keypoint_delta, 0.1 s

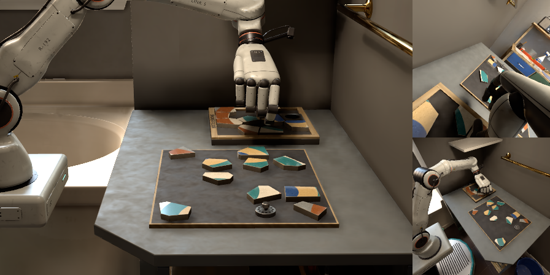R 145 475 1544, 0 100 -1, 13 -1 -99, 29, tips 23 31 156, 23 102 157, 9 62 106, -14 57 93, -30 55 85. Base. Camera 535, 0 32 95, 100 0 0

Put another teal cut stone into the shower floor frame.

R495500446495500506479500496t500500500i500500500m500500500r500500500l500500500 B500500500
